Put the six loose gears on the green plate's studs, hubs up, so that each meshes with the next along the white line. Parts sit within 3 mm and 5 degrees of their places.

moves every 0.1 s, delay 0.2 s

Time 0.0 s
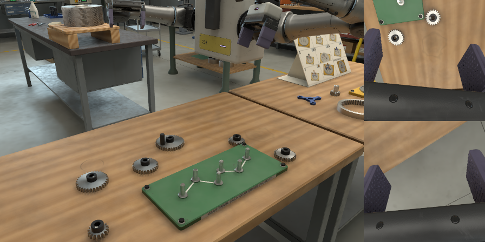C526 R453539515503589455404490475094e429532607 L550546465467591474468515594094e643530483

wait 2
L498502502501502501500
L495504505503505502500
L492507508505508503500e501500501
L489509510507510505500e501498502
L486511513508512507500e503498503
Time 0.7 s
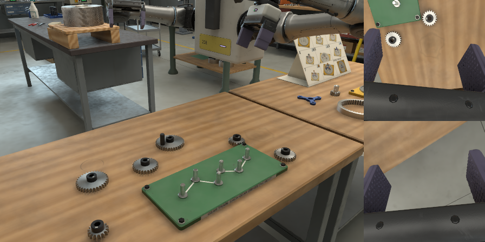C526 R453539515503589455404490475094e429532607 L548548466464591480474511596094e643530483

L484511516509514510500e504498504
L482510518511514512500e504498504
L481508518512514515500e505500504
L480507517512512519500e505501505
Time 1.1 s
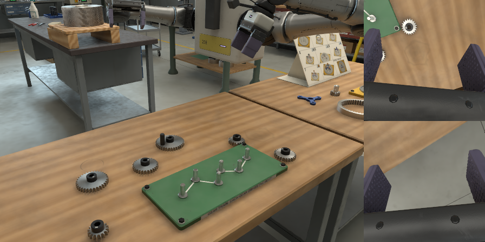C526 R453539515503589455404490475094e429532607 L543552472452588496489498599094e644530484

L480503514511509522500e507498507
L481501509510505524500e506499507
L482499501509500525500e507499507
L485498492508495525500e507501507
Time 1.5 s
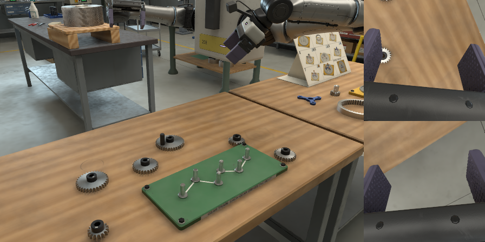C526 R453539515503589455404490475094e429532607 L534554479429567521509480598094e646530487

L490499482506489524500e509499509
L495502472504483522500e508500509
L502507464502477518500e507500509
L510514457500473514500e508501509
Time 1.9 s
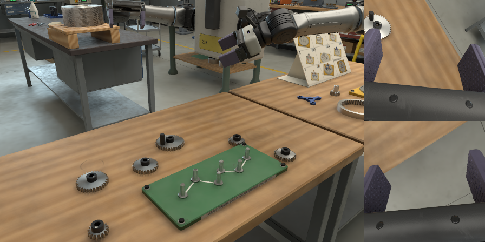C526 R453539515503589455404490475094e429532607 L529554474410541517506474596094e648530489

L518522454499470508500e508502509
L527530453499469502500e508502509
L535536456499469497500e508502509
L542541460500469492500e508501509
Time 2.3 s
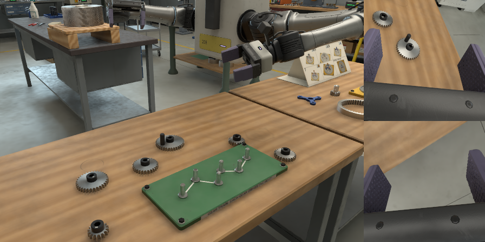C526 R453539515503589455404490475094e429532607 L534561456405525481474472592094e652530492

L546545467501470487500e507501508
L548545476502473484500e505501507
L549544484503477483500e506501508
L547540490504481483500e505501507
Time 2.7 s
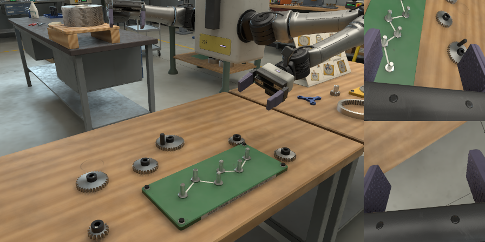C526 R453539515503589455404490475094e429532607 L553580439429539441431480569094e656532497

L542536496505484484500e504501505
L535529500505487486500e503501504
L528523502504490489500e502501503
L521516502503493492500e501500502
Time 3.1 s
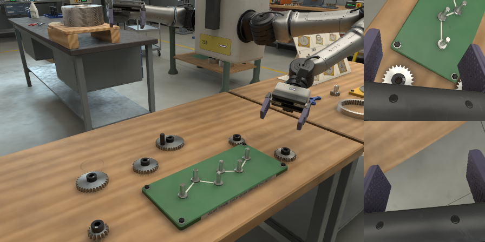C526 R453539515503589455404490475094e429532607 L570594436453554430415493552094e657532499

L512510502502496495500e501500501
L505504500e500501500
hold
hold
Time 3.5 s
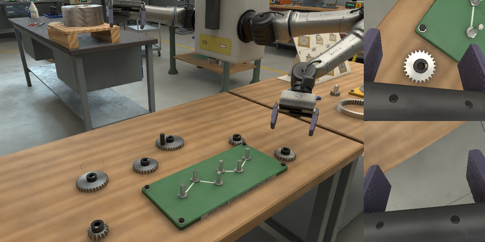C526 R453539515503589455404490475094e429532607 L577600437465561429410500544094e658532500

hold
L498507502500500500460
L497515504500500500460
L496524504500500500460
L497529503500500500460
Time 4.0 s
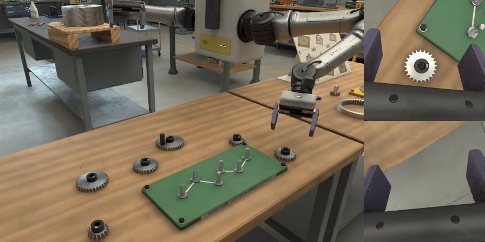C526 R453539515503589455404490475094e429532607 L577602437465561429410500544094e658534499

L498529502500500500460
L499524501
L500518500
L500513500e498507496
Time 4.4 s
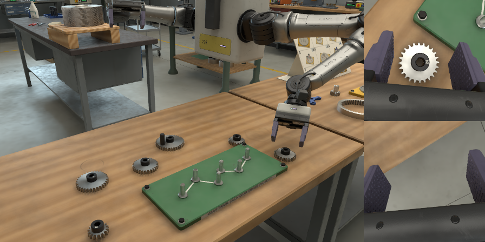C526 R453539515503589455404490475094e429532607 L576613438465561429410500544059e655539494

L501507500
hold
hold
L500500500501500500472
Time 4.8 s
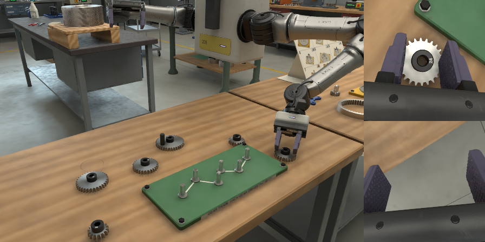C526 R453539515503589455404490475094e429532607 L576618438465561429410500544042e654541493

hold
L500500500500500500500
hold
hold
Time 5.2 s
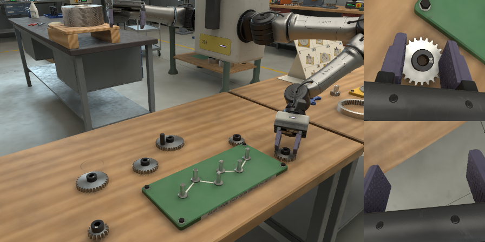C526 R453539515503589455404490475094e429532607 L576618438465561429410500544042e654541493

hold
hold
hold
L500498500
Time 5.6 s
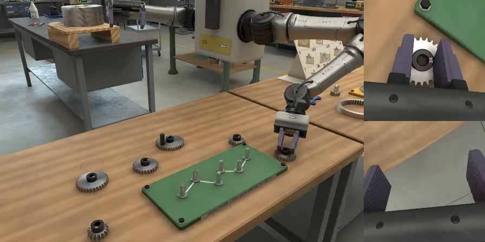C526 R453539515503589455404490475094e429532607 L576618438465561429410500544027e654541493

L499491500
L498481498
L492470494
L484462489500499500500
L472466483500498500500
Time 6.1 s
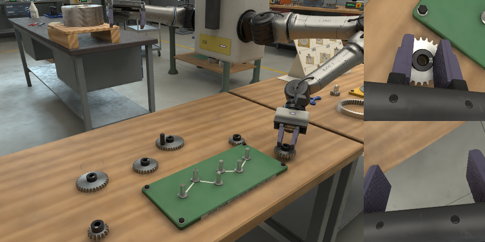C526 R453539515503589455404490475094e429532607 L575611438465561429410500544027e655538494

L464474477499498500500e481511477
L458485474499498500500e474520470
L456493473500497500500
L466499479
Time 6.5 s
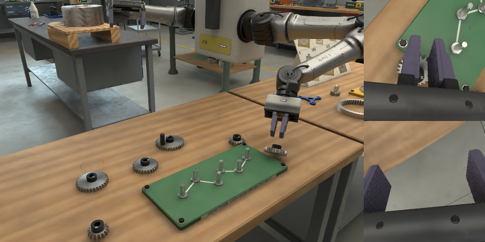C526 R453539515503589455404490475094e429532607 L561600429467561428409500541014e648541486

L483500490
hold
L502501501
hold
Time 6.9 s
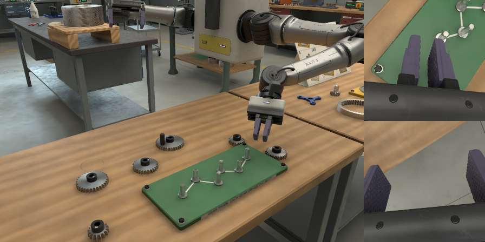C526 R453539515503589455404490475094e429532607 L551599424469561427408500539014e641545480

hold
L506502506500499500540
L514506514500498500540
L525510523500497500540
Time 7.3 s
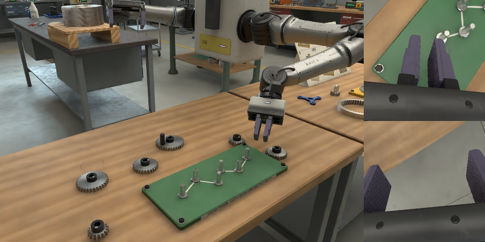C526 R453539515503589455404490475094e429532607 L552600425469561427408500539014e641545480

L531513529500495500540
L532513529500495500540
L527512526500496500535
L520509519500497500500
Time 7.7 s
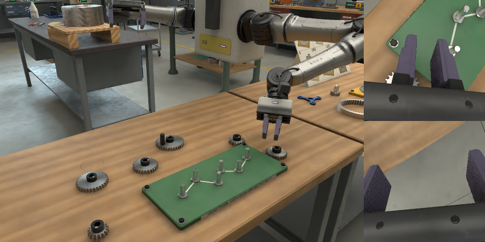C526 R453539515503589455404490475094e429532607 L563604434473561426406500534025e646542485

L513506513501498500500
L507503506
hold
hold
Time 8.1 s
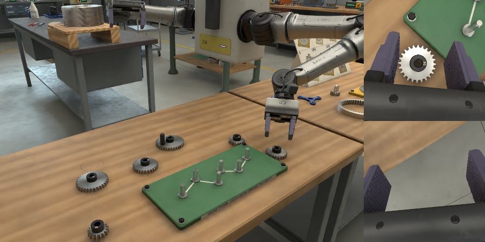C526 R453539515503589455404490475094e429532607 L571607441476562425405500531056e651538490

hold
L500507500500500500486e498506498
L500514499
L499520499
L499521499
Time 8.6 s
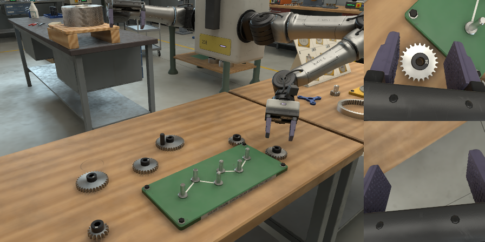C526 R453539515503589455404490475094e429532607 L571609441476562425405500531056e651538490

L500517500
L500512500
L501506500
L500503500
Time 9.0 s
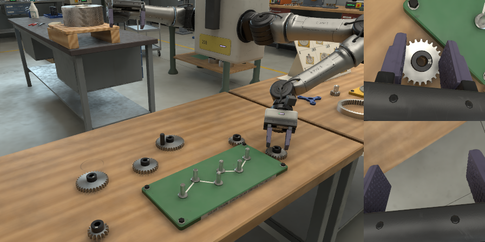C526 R453539515503589455404490475094e429532607 L570616441476562425405500531042e648541487

hold
L500500500500500500472
hold
hold
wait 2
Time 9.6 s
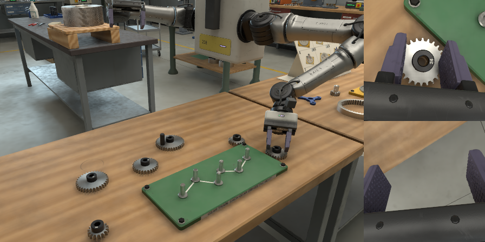C526 R453539515503589455404490475094e429532607 L571617441476562425405500531042e648542486

hold
hold
hold
L500498500
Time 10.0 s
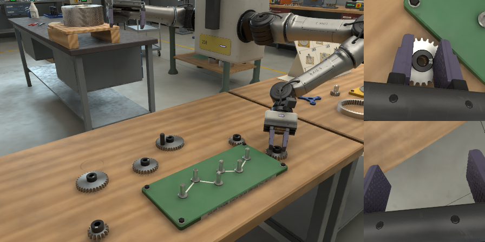C526 R453539515503589455404490475094e429532607 L570617441476562425405500531027e648542486

L499490500
L497478498
L489466491
L480460483
L468466474
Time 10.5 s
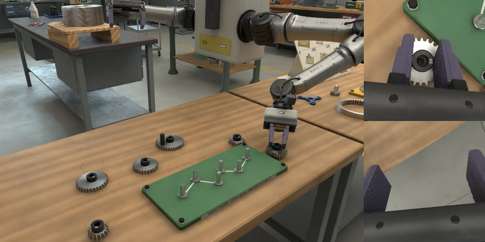C526 R453539515503589455404490475094e429532607 L570614441476562425405500531027e649541487

L460477467
L456489464499501500500
L456496465
L460501468
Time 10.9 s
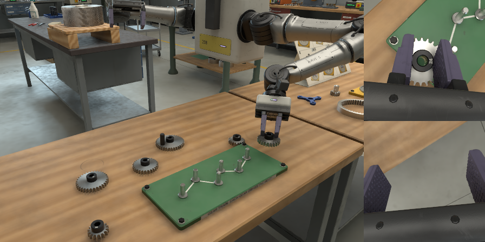C526 R453539515503589455404490475094e429532607 L556600429476562425405500531027e640545479

L465504472
L476508480
L486509489
L495507496
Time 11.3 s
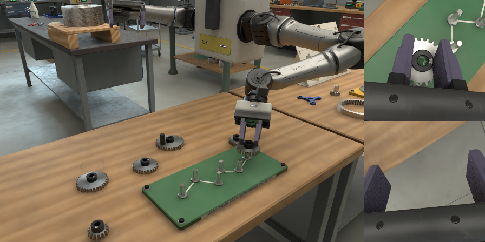C526 R453539515503589455404490475094e429532607 L541601418475562425405500532027e629551472

hold
hold
hold
L500500499
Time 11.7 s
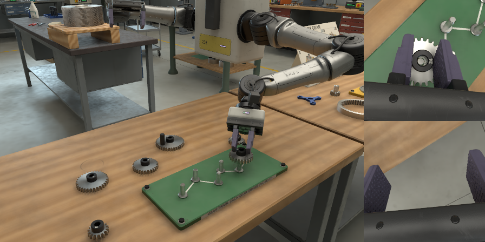C526 R453539515503589455404490475094e429532607 L537604415475561425405500532027e625554470

L499502499500501500500
L499504499
L499505500
L500505500
L500505500
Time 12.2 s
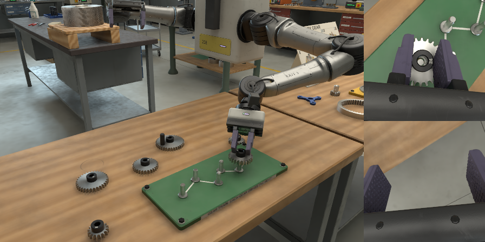C526 R453539515503589455404490475094e429532607 L537604415474561425405500533027e625554470

L500505500
L500505500
L500505500
L500505500
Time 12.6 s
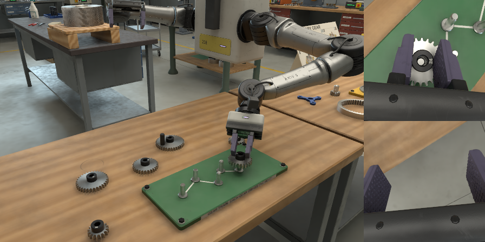C526 R453539515503589455404490475094e429532607 L537607415474561425405500533027e624555470

L500505500
L501505499
L500505499
L500505500
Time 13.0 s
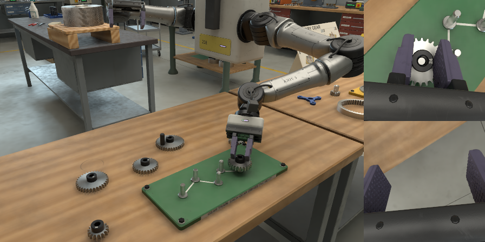C526 R453539515503589455404490475094e429532607 L537610415474561425405500532027e624556469

L500505500e499499499
L501505500e498499499
L500504500e498499499
hold
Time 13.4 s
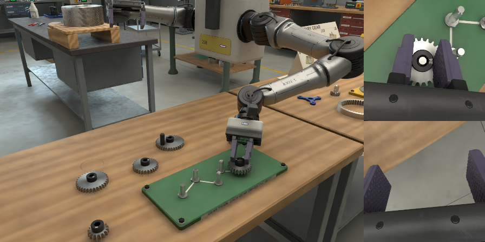C526 R453539515503589455404490475094e429532607 L537612415474561425405500532027e623556469

hold
hold
hold
L501500500
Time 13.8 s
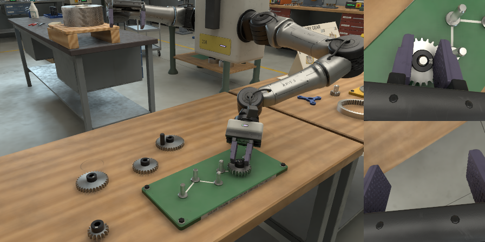C526 R453539515503589455404490475094e429532607 L537613415474561425405500532027e623556469

L500500500500500500512
hold
hold
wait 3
L500498500
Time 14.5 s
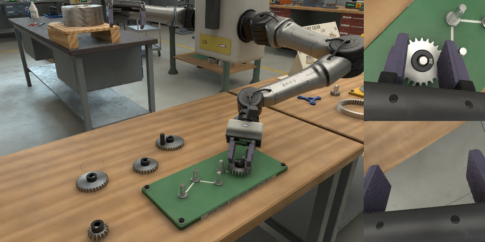C526 R453539515503589455404490475094e429532607 L537613415474561425405500532039e623556469

L501490502
L501482507
L503480522500496500500
L506483538500492500518
L508489550500489500500
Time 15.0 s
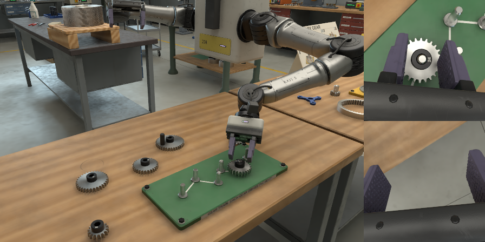C526 R453539515503589455404490475094e429532607 L537609416474561425405500532039e624554470

L508495555500487500500
L508499556500486500500
L508501555500486500500
L508503550500487499500
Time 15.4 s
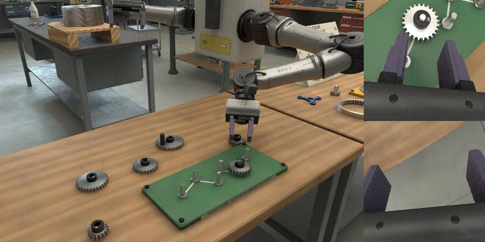C526 R453539515503589455404490475094e429532607 L541604438487561422401500517046e625554470

L507506543500489499500
L504508531500493500500
L503509519500496500500
L502506509
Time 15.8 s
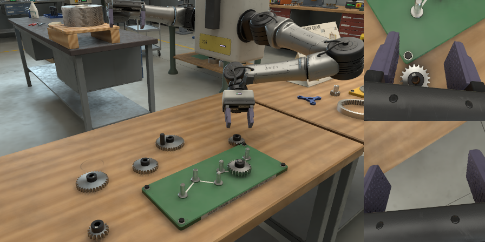C526 R453539515503589455404490475094e429532607 L544605455499561421400500502057e621558468

hold
hold
hold
L499508500500500500486
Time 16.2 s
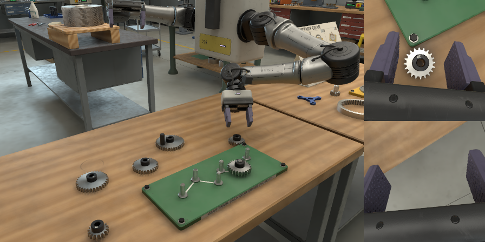C526 R453539515503589455404490475094e429532607 L545607460502561421400500498057e618560468

L498516499
L498521500e493506498
L499521500
L500517500
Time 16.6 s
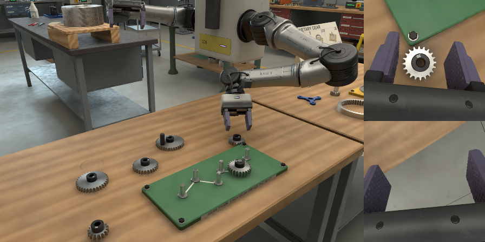C526 R453539515503589455404490475094e429532607 L545611460502561421400500498057e617561467

L501513500
L500506500
hold
hold
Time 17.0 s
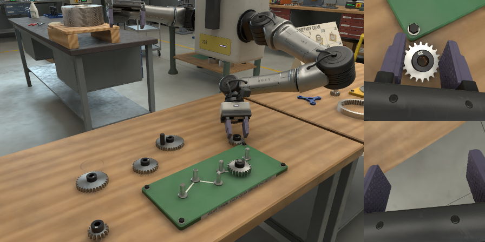C526 R453539515503589455404490475094e429532607 L545618460502561421400500498043e615564467

L500500500500500500472
hold
hold
hold
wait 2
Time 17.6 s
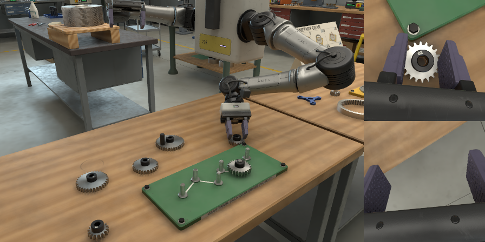C526 R453539515503589455404490475094e429532607 L544618460502561421400500498030e615564467

hold
hold
L500494500
L499484499
L495471493500502500500
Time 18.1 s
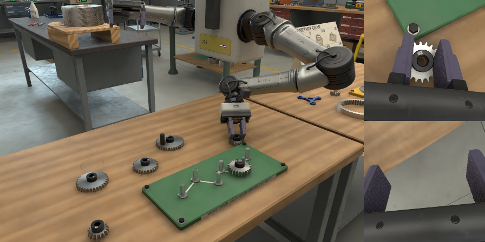C526 R453539515503589455404490475094e429532607 L544618460502561421400500498026e615564467

L489460483500507500500
L481460471500512500500
L475470460500515500500
L470483454500517500500
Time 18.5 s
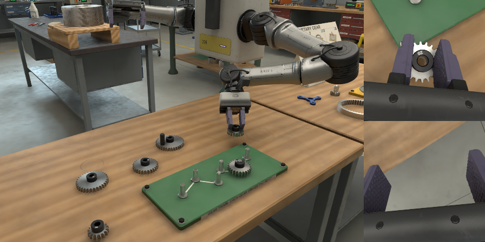C526 R453539515503589455404490475094e429532607 L540603454495561421400500507026e619558467

L467492452499518501500
L466497451499519501500
L466499451500520500500
L467500450500519500500
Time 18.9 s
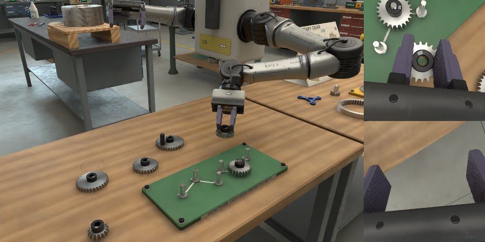C526 R453539515503589455404490475094e429532607 L527599435475561425405500531026e618556467

L467500451500518500500e482502493
L469502454499516501500e478501492
L472505458499513501500
L479509468500509500500
